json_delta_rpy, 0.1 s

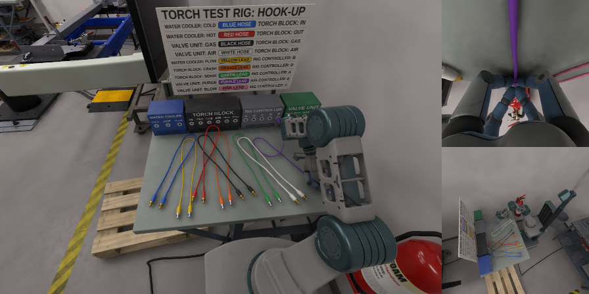R 344 -307 24, -61 -38 -70, -5 -86 51, 7, tips 0 -18 155, 18 0 156, 0 8 151, -9 0 151. Base. Head -6 49. Camera 18 155 687, 66 -7 -75, -10 -100 0

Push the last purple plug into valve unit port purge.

{"arm": {"grip": 0.00, "thumb": {"thumb_x": 0.0, "thumb_y": -3.6, "thumb_z": 3.4}, "index": {"index_x": 5.3, "index_y": 0.0, "index_z": 5.9}, "middle": {"middle_x": 0.0, "middle_y": 4.4, "middle_z": 4.9}, "ring": {"ring_x": -5.3, "ring_y": 0.0, "ring_z": 5.4}}}
